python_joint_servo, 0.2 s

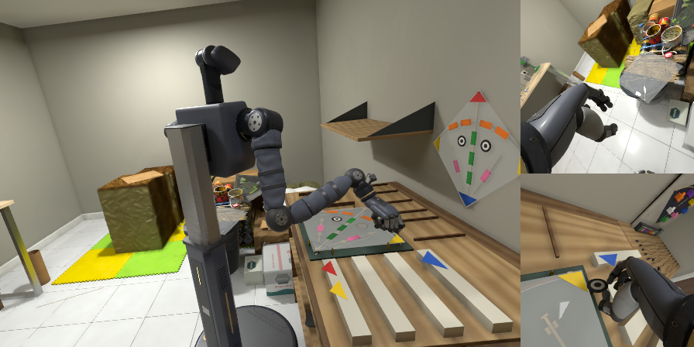R joints -16 12 43 115 -14 -90 58, 242 -591 931, -1 -5 -100, -12 -99 5, 6, tips 17 32 106, 18 62 108, 6 43 73, -10 40 65, -21 39 59. L joints 69 77 -83 122 53 -108 134, 400 439 1064, 0 0 -100, 0 -100 0, 33, tips 15 -23 125, 24 -71 126, 6 -71 125, -10 -40 66, -21 -39 59. Torso joints 842. Base. Camera -640 -823 1427, 71 65 -27, 65 -76 -11
right.servo_j([-0.284, 0.215, 0.745, 2.012, -0.248, -1.570, 1.014])
right.gripper.move(0.006)
right.move_thumb(0.017, 0.032, 0.106)
right.move_index(0.018, 0.062, 0.108)
right.move_middle(0.006, 0.043, 0.073)
right.move_ring(-0.010, 0.040, 0.065)
right.move_little(-0.021, 0.039, 0.059)
left.servo_j([1.205, 1.340, -1.453, 2.137, 0.918, -1.883, 2.344])
left.gripper.move(0.033)
left.move_thumb(0.015, -0.023, 0.125)
left.move_index(0.024, -0.071, 0.126)
left.move_middle(0.006, -0.071, 0.125)
left.move_ring(-0.010, -0.040, 0.066)
left.move_little(-0.021, -0.039, 0.059)
torso.move(0.842)
base.move(0.000, 0.000, 0.000)

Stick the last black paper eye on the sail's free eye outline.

right.servo_j([-0.353, 0.219, 0.642, 2.086, -0.175, -1.494, 0.937])
right.gripper.move(0.005)
right.move_thumb(0.018, 0.032, 0.107)
right.move_middle(0.006, 0.044, 0.075)
right.move_ring(-0.010, 0.040, 0.066)
left.move_index(0.024, -0.070, 0.126)
left.move_middle(0.006, -0.070, 0.125)
